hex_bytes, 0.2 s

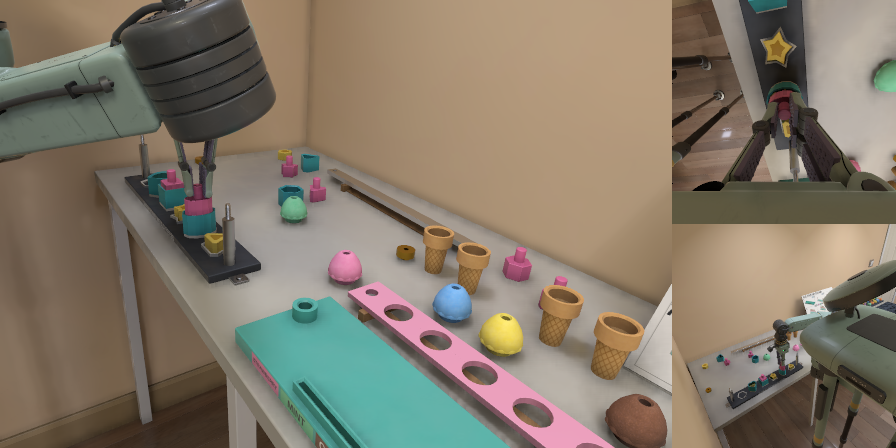R -213 267 730, -1 100 0, 90 1 44, 13. Base. Camera 370, 2 41 91, 100 -6 0

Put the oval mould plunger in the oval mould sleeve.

802801885800800800FFF800800800
